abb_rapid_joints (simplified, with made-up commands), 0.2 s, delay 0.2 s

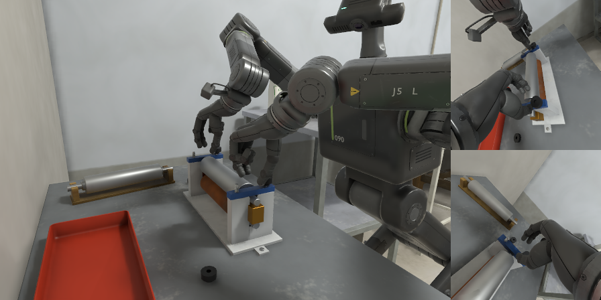R joints 141 12 -122 104 -78 102 -34, 473 -136 137, 4 -13 -99, 32 -94 14, 32, tips 18 24 124, 24 71 125, 6 72 125, -10 40 66, -21 39 60. L joints 128 53 -109 112 123 -44 -23, 468 106 137, 4 -13 -99, -32 94 -14, 31, tips 12 -25 124, 23 -71 125, 6 -71 125, -10 -40 66, -22 -39 60. Torso joints 180. Base. Camera 738 584 340, -39 -88 -27, -92 40 0
T_ROB_R: MoveAbsJ [140.7,12.3,-121.9,104.0,-78.3,101.8,-34.1], v10, fine, tool0;
T_ROB_R: g_MoveTo 32.0;
T_ROB_R: Set_thumb [18.4,24.5,124.3];
T_ROB_R: Set_index [23.9,71.2,124.9];
T_ROB_R: Set_middle [5.8,71.7,124.6];
T_ROB_R: Set_ring [-9.6,40.0,66.4];
T_ROB_R: Set_little [-21.5,38.9,59.8];
T_ROB_L: MoveAbsJ [127.8,52.9,-109.3,111.6,122.6,-44.4,-22.6], v10, fine, tool0;
T_ROB_L: g_MoveTo 30.7;
T_ROB_L: Set_thumb [11.5,-25.5,123.9];
T_ROB_L: Set_index [23.2,-71.1,125.0];
T_ROB_L: Set_middle [6.0,-71.4,125.0];
T_ROB_L: Set_ring [-10.2,-40.2,66.0];
T_ROB_L: Set_little [-21.6,-39.1,59.9];
Set_torso [180.0];
Set_base [0.0,0.0,0.0];

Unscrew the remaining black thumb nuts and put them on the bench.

T_ROB_R: MoveAbsJ [140.8,16.9,-118.7,107.0,-75.3,98.7,-33.5], v100, fine, tool0;
T_ROB_R: g_MoveTo 35.3;
T_ROB_R: Set_thumb [14.9,21.0,124.6];
T_ROB_R: Set_index [23.6,70.8,124.6];
T_ROB_R: Set_middle [5.8,71.9,124.7];
T_ROB_R: Set_little [-21.6,39.3,59.7];
T_ROB_L: MoveAbsJ [133.4,50.5,-113.0,113.0,121.2,-49.8,-17.9], v150, fine, tool0;
T_ROB_L: g_MoveTo 35.0;
T_ROB_L: Set_thumb [15.0,-21.7,124.4];
T_ROB_L: Set_middle [6.0,-71.8,124.6];
T_ROB_L: Set_ring [-10.3,-40.1,65.4];
T_ROB_L: Set_little [-21.3,-39.1,59.9];
Set_torso [178.3];
Set_base [-0.3,0.4,0.0];
